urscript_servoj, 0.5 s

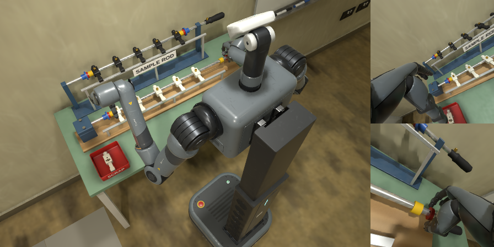R joints -2 33 -10 94 9 -55 39, 539 -414 88, 0 -2 -100, 93 -36 1, 22, tips 17 20 123, 26 72 125, 6 44 68, -13 40 61. L joints 8 21 13 137 24 -109 8, 468 336 372, 0 0 -100, -100 0 0, 96, tips 17 13 122, 29 -106 123, 6 -107 125, -18 -107 121. Torso joints 833. Base. Camera -323 515 1390, 44 -30 -85, -63 -78 -4
servoj([-0.0367, 0.5686, -0.1731, 1.6337, 0.1486, -0.9638, 0.6745]) # right
rq_move(198) # right
set_thumb([0.017, 0.020, 0.123]) # right
set_index([0.026, 0.072, 0.125]) # right
set_middle([0.006, 0.044, 0.068]) # right
set_ring([-0.013, 0.040, 0.061]) # right
servoj([0.1467, 0.3583, 0.2272, 2.3868, 0.4203, -1.8987, 0.1459]) # left
rq_move(0) # left
set_thumb([0.017, 0.013, 0.122]) # left
set_index([0.029, -0.106, 0.123]) # left
set_middle([0.006, -0.107, 0.125]) # left
set_ring([-0.018, -0.107, 0.121]) # left
set_torso([0.833])
set_base([0.000, 0.000, 0.0000])

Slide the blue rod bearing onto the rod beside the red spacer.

servoj([-0.1073, 0.6713, -0.0690, 1.7169, 0.3678, -0.9621, 0.5895]) # right
rq_move(188) # right
set_thumb([0.017, 0.017, 0.123]) # right
set_index([0.026, 0.075, 0.125]) # right
set_middle([0.006, 0.044, 0.075]) # right
set_ring([-0.013, 0.040, 0.066]) # right
servoj([0.1458, 0.3579, 0.2244, 2.3883, 0.4180, -1.8984, 0.1472]) # left
set_base([0.000, 0.000, 0.0001])
